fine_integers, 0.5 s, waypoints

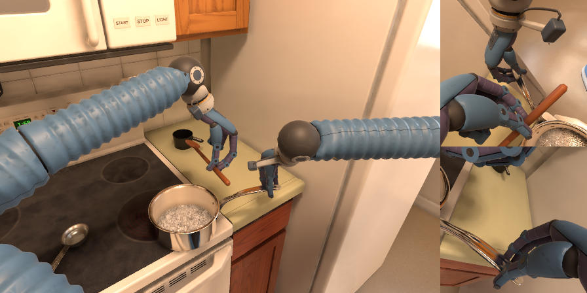R 581 272 122, 0 -3 -100, 96 30 -1, 20, tips 15 27 145, 23 62 142, 6 63 142, -11 61 138. L 543 421 212, -22 12 -97, -47 85 22, 7, tips 15 -32 144, 23 -54 141, 6 -53 142, -9 -36 58. Camera -33 323 631, 84 12 -53, 15 -99 1
58116,27161,12197,18534,25141,-320,2007,1490,2731,14513,2267,6189,14200,597,6288,14169,-1053,6064,13772,54256,42127,21229,7578,-28521,-2632,678,1505,-3166,14413,2318,-5361,14144,629,-5327,14199,-890,-3575,5800

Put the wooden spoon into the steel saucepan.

58111,27152,12255,18537,25119,-295,500,1641,4249,14427,2158,5293,13900,579,5710,13906,-1017,5862,13654,33537,44459,20578,3021,-27321,-4303,0,1844,-6059,13977,2099,-4222,13664,510,-4014,13522,-888,-3580,5797
